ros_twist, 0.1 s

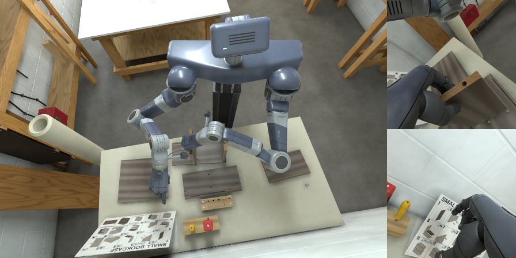R 521 -261 1124, 29 1 -96, 96 1 29, 52, tips 15 1 125, 15 92 126, 6 43 74, -10 40 66, -21 39 60. L 271 -178 1056, -1 -2 -100, -7 100 -2, 8, tips 15 -34 124, 24 -57 126, 6 -57 125, -10 -43 56, -22 -42 51. Base. Camera 601 -60 2031, -39 -11 -91, -8 99 -8

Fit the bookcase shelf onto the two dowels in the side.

right_twist: {linear: {x: 0.000, y: 0.000, z: 0.000}, angular: {x: 0.00, y: 0.00, z: 0.00}}
right_gripper: {position: 0.051}
right_thumb: {thumb_x: 0.000, thumb_y: 0.000, thumb_z: 0.000}
right_index: {index_x: 0.000, index_y: 0.000, index_z: 0.000}
right_middle: {middle_x: 0.000, middle_y: 0.000, middle_z: 0.000}
right_ring: {ring_x: 0.000, ring_y: 0.000, ring_z: 0.000}
right_little: {little_x: 0.000, little_y: 0.000, little_z: 0.000}
left_twist: {linear: {x: -0.058, y: -0.043, z: -0.017}, angular: {x: 0.00, y: 0.00, z: 0.00}}
left_gripper: {position: 0.000}
left_thumb: {thumb_x: 0.000, thumb_y: 0.000, thumb_z: 0.000}
left_index: {index_x: 0.000, index_y: 0.000, index_z: 0.000}
left_middle: {middle_x: 0.000, middle_y: 0.000, middle_z: 0.000}
left_ring: {ring_x: 0.000, ring_y: 0.000, ring_z: 0.000}
left_little: {little_x: 0.000, little_y: 0.000, little_z: 0.000}
cmd_vel: {linear: {x: 0.000, y: 0.000}, angular: {z: 0.00}}
